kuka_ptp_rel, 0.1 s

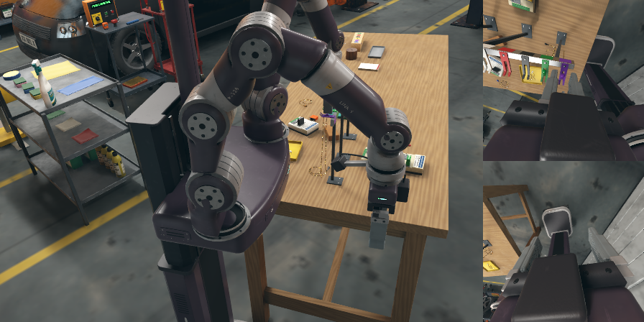R joints -8 3 24 106 0 47 8, 389 -141 352, 0 0 -100, 0 -100 0, 94. L joints 59 11 6 133 0 30 -62, 205 427 311, 0 1 -100, -6 -100 -1, 24. Torso joints 879. Base. Camera 376 -827 978, -30 77 -56, 95 31 -9

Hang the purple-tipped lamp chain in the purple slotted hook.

L: PTP_REL {A1 -0.11, A2 -1.84, A3 -1.51, A4 -0.65, A5 -0.01, A6 3.95, A7 0.12}
